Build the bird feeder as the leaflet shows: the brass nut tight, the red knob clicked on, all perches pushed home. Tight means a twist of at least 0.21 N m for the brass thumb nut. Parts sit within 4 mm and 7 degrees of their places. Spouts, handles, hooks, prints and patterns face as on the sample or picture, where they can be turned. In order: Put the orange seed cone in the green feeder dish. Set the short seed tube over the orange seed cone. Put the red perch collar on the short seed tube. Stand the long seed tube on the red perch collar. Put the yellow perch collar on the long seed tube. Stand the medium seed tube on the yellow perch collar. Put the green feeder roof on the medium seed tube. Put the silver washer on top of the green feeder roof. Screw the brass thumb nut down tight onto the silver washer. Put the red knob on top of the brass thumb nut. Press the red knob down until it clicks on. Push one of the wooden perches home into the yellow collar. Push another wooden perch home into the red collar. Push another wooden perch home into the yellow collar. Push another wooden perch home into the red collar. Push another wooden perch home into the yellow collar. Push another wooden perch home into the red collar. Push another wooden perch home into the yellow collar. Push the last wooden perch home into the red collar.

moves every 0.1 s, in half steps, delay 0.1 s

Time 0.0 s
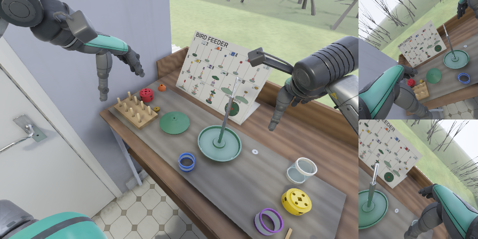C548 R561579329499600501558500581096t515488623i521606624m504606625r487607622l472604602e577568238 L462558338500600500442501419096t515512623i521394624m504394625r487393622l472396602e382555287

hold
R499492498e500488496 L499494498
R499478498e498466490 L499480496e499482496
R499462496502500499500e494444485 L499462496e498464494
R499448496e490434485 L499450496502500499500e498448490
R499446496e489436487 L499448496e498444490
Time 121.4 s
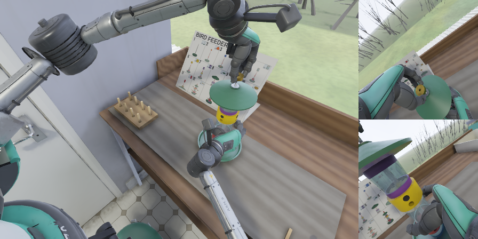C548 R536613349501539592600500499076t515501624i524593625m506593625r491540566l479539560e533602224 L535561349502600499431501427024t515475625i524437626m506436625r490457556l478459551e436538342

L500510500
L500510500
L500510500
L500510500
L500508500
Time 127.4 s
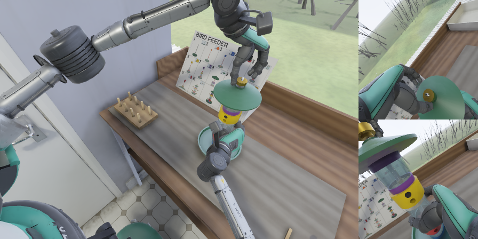C548 R536613349489539592599499512042t519519624i524574625m507577625r489543556l478542551e536600220 L543565354500600499408499460054t523496625i524427625m506427625r490460566l479461559e440543341

L510504478501486499500t497477499
L500504479500486500500t499475498
L492504483499486499500t502475498
L485504489500484497500t505477497
Rt499545482 L483504496501484499500t507480497
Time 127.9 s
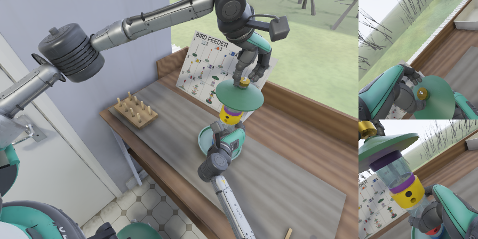C548 R536613349489539592599500512041t519519624i525574625m507577625r489543556l478542551e536599220 L541565349500600500414500449041t511483624i524427625m506427625r490460566l479461559e440542340

L483504505500486500500t508483497
L484502512500486500500t508486498
L488500519500486500500t507489498
L495500524500486500500t506491498
L502500528500486500500t504493499e504492496
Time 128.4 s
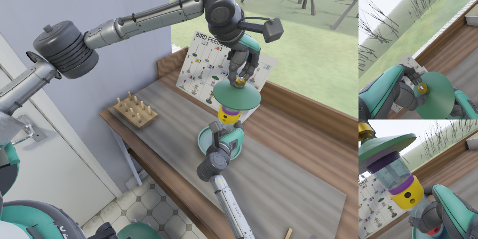C548 R535613349489539591599500513042t518519624i525574625m507577625r489543556l478542551e536600220 L536566351500600500421500439032t517474624i524427625m506427625r490460566l479461559e435542343

L510500529500486500500t502494499e510492491
L519500524500484500500t501495499e519490482
Rt499545482 L525500515500486500500t502496499e524494478
L527500505501486499500t502499500
L527498494501486499500t503502500
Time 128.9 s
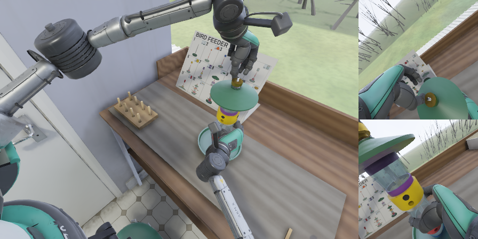C548 R535614349489539591599500513042t517518624i525573625m507577625r489543556l478542551e535600220 L539566357500600499429500429028t516471623i524427625m506427625r490460566l479461559e439540341

L521500484500486500500t502505501
L514500477500486500500t501507501
L501500475500486500500t500509501
L491502476500486500500t500511502
L481502479501486499500t499513502
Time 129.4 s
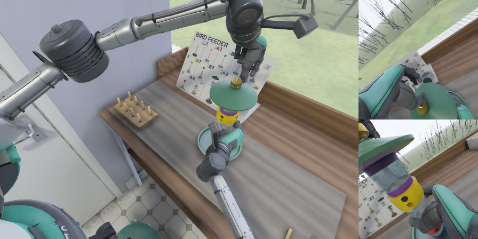C548 R535614349488539591599500513042t517518624i525573625m507577625r489543556l478542551e535600220 L543566353500600499439500421028t519470623i524427625m506427625r490460566l479461559e444539336

L475502485501486501500t496515502
L472502496501486501500t493515501
L470500506500486500500t491512500
L472500517500486500500t491506500
L478500523500486500500t493501500
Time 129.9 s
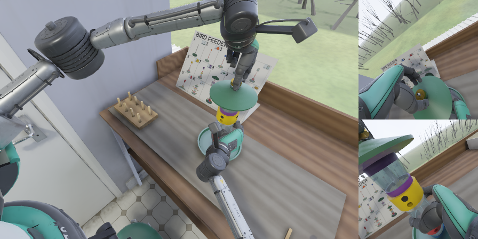C548 R535614349489539591599500513042t517518624i525573625m507577625r489543556l478542551e535600221 L537566351501600500449500414046t516488624i524427625m506427625r490460566l479461559e441538338

L488500525500488500500t496497500
L499500525500488500500t501493500
L507500523499486501500t503492500
L513500520499486501500t505491500
L522500515500486500500t506491500
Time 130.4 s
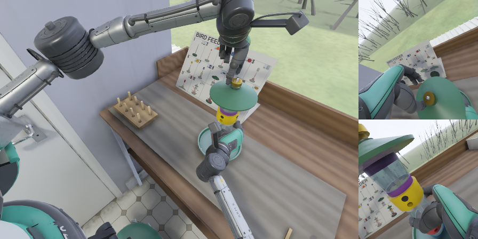C548 R535614349489539591599500512042t517518624i525573625m507577625r489543556l478542551e535600220 L535566357500600499460499408043t510486625i524427625m506427625r490460566l479461559e441538338

L527500505503486500500t507491499
L526502493503486500500t507493499
L524502481500488500500t508497500
L514502474500488500500
L503502470500486500500t505505501
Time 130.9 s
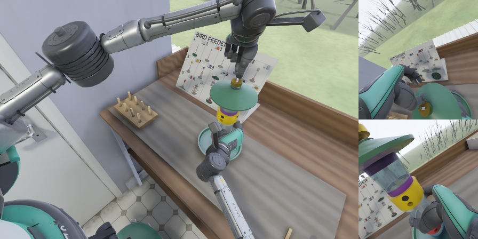C548 R535614349489539591599500513042t517518624i525573625m507577625r489543556l478542551e535600220 L540566357500600499471499404028t516471623i524427625m506427625r490460566l479461559e449538331

L493502471500486500500t502509502
L486502475500486500500t499512502
L477502481501486501500t496514502e488490508
L471502486501488501500t493513501
L477500486500492500500t490510501
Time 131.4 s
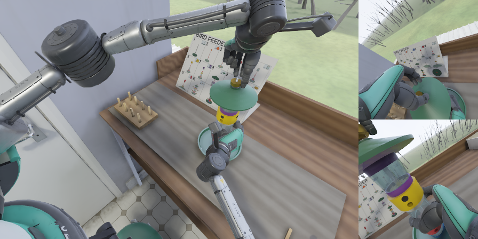C548 R535614349488539591599500513042t517518624i525573625m507577625r489543556l478542551e535600220 L537566351500600500483500401036t524479624i524427625m506427625r490460566l479461559e449537329

L487500485t490504500
L496500487t495499500
Lt499495500
Lt501495500
hold
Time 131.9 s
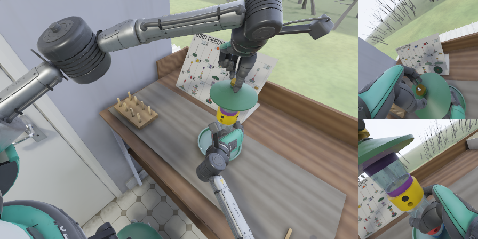C548 R535614349488539591599500513042t517518624i525573625m507577625r489543556l478542551e535600220 L535566348500600500486500401040t514482625i524427625m506427625r490460566l479461559e448536331

hold
L502498509t501499500
L504496516
L495498518499500501500
L485500519t500497499
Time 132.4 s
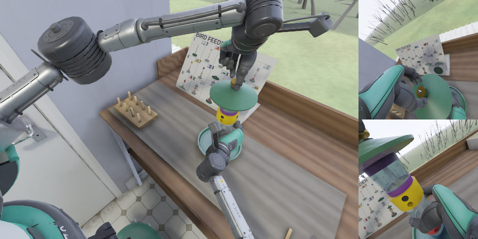C548 R535614349489539591599500513042t517518624i525573625m507577625r489543556l478542551e535600220 L535566350500600500485500401040t515483625i524427625m506427625r490460566l479461559e448536331

L485500525t500495499
L490500531t500493499
L500500533t500491499
L509500530t501489499
L520500522t504488499
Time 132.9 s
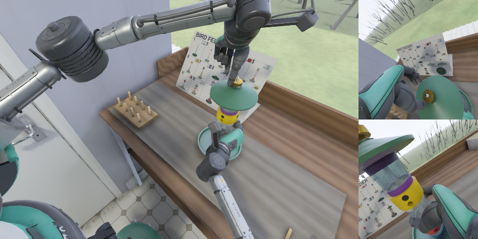C548 R535614349489539591599500512042t517518624i525573625m507577625r489543556l478542551e535600221 L532566356500600499485499401043t511485624i524427625m506427625r490460566l479461559e446537333

R500504500 L531500513t506489499
L533500497t507493499
L529502484t507498500
L519502477t505503501
L508502471t503506502
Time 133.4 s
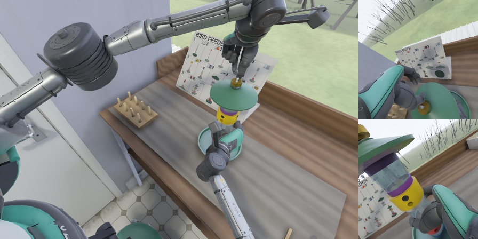C548 R535614349488539591599500513042t517518624i525573625m507577625r489543556l478542551e535600221 L539566357500600499486499401027t517470622i524427625m506427625r490460566l479461559e452537327

L496500471t501509502
L490500474t498512502
L481502482t495514502
L475502490t493513502
L472500502t491509501e473492527
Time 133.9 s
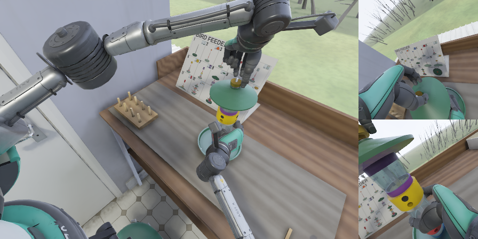C548 R535614349488539591599500513042t517518624i525573625m507577625r489543556l478542551e535600221 L537566351500600499486499401036t522479624i524427625m506427625r490460566l479461559e451537328

L473500511t491504500
L479498522t493499499
L489500526t496496499
L502500528t498494499
L510500526t501493500
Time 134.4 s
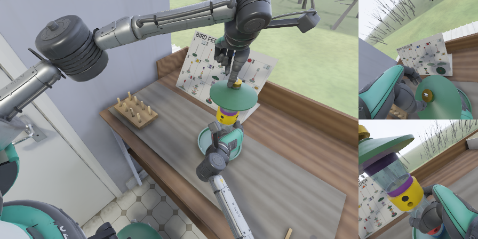C548 R535614349489539591599500512042t517518624i525573625m507577625r489543556l478542551e535600221 L532566355500600499485499401045t510487624i524427625m506427625r490460566l479461559e445536333

L520500519t504492500
L528500510t506491500
L531502499t508492500
L530502486t510495500
L522502474t510499501
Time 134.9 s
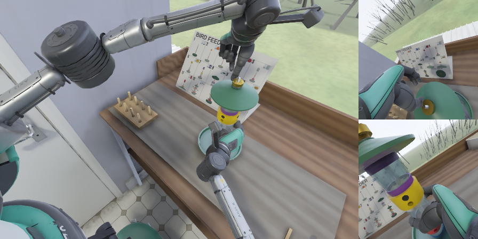C548 R535614349489539591599500512042t517518624i525573625m507577625r489543556l478542551e535600220 L537566358500600499486499401032t509474623i524427625m506427625r490460566l479461559e450537328

L511502468t509504501
L500502467t506508502
L491502470t502511502
L483502478t498513502
L475500488t494513501
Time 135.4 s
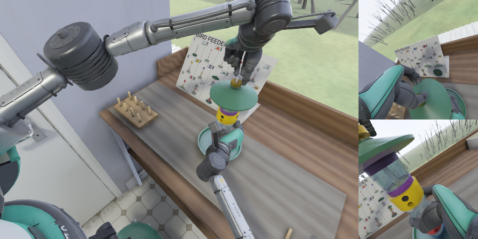C548 R535614349488539591599500513042t517518624i525573625m507577625r489543556l478542551e535600221 L538566352500600499486499401031t523473624i524427625m506427625r490460566l479461559e452537327

L472500502t492510501
L473500511t490506500
L479500519t490500500
L489500524t492495499
L500500527500502500500t496493499
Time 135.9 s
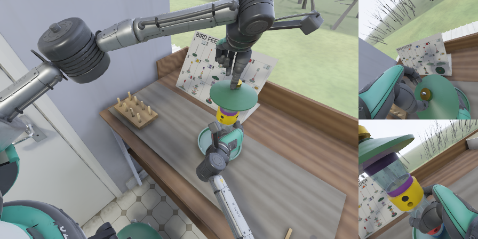C548 R535614349489539591599500512042t517518624i525573625m507577625r489543556l478542551e535600221 L533566353500600499486499401047t514489625i524427625m506427625r490460566l479461559e446537333

L509500527t499491499
L520500522t502490500
L529500511t505489500
L531502496t508491500
L529502484t509494500
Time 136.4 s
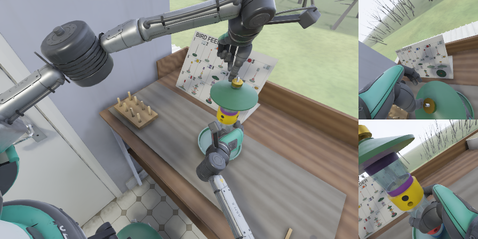C548 R535614349489539591599500512042t517518624i525573625m507577625r489543556l478542551e535600221 L536566359500600499485499401036t507478624i524427625m506427625r490460566l479461559e449538330

L522502474t510499501
L511502468t509504501
L500502467t506509502e496492501
L491502470t503512502
Ri495475492 L483502478t498515502
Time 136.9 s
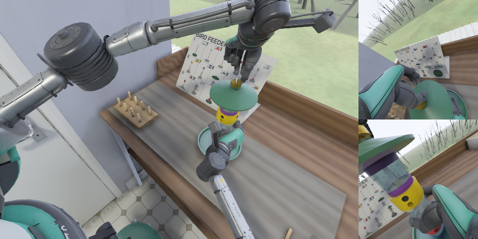C548 R535614350488539591599500513042t517518624i525573625m507577625r489543556l478542551e535600221 L539566353500600499485499401026t522468623i524427625m506427625r490460566l479461559e452537326

L475502488t494515502
L472500499t492512501
L473500511t490506500
L481500520t492500500
L490502525t494496500
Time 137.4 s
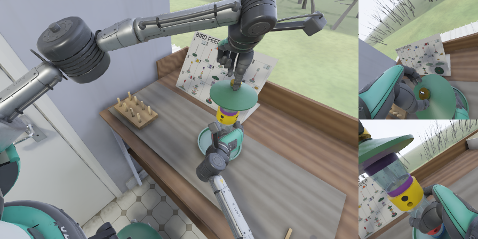C548 R535614349489539592599500513042t517518624i523573625m507577625r490543556l478542551e535600221 L533566352500600499485500401046t516488625i524427625m506427625r490460566l479461559e447537332

L502500526t497493500
L510500526t499491499
L519500521t502489499
L528500513t505488499
L531500499t508489500
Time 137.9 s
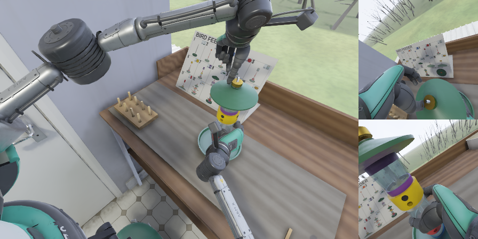C548 R535614349489539592599499512042t517518624i523573625m507577625r490543556l478542551e535600221 L534566358500600499485499401041t507483624i524427625m506427625r490460566l479461559e447537332

L531502483t509492500
L521502473t509498501
L511502468t508503501
L501502469t506508502
L493502469t503511502
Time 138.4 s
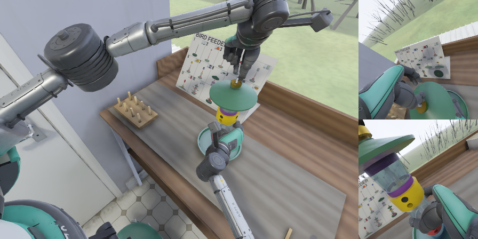C548 R535614350489539591599499513042t516517624i523572625m507576625r489544556l478542551e535600221 L539566355500600499485499401025t518467622i524427625m506427625r490460566l479461559e452538326

L483502475t500515502
Ri498477493m499477492 L477502481t496516502e476492524
L481502479t492517502
L487502480t490514502
L495500486t491506500
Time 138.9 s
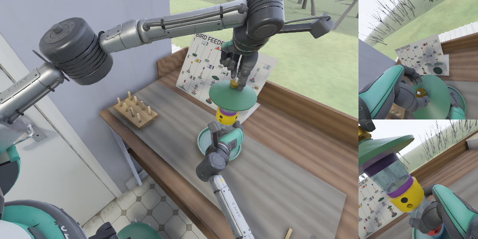C548 R535614349489539591599499512042t516517624i524572625m507576625r489544556l478542551e535600221 L535566349500600500485500401041t519483625i524427625m506427625r490460566l479461559e448537330

Lt497496500
Lt499493499
L501500499
hold
Lt500498500
L500500500t500498500i500503500m500502500
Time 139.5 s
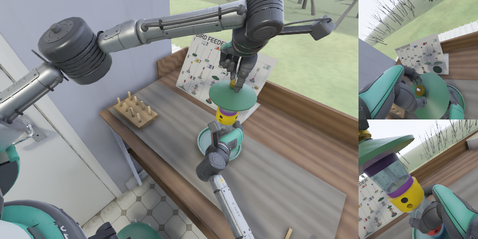C548 R535614350489539591599500512042t516517624i524572625m507576625r489544556l478542551e535600221 L535566348500600499485499401038t515480624i524427625m506427625r490460566l479461559e448537331

L499502499500502500500t500496500i500505500m500504500
L496502498500504500500t500496500i500505500m500504500
L496502498500506500500t500496500i500505500m500504500
L500500500500508500500t500496500i500505500m500504500
L501500501500512500500t500496500i500505500m500504500
L501500499500518500500t500501500i500501500m500504500
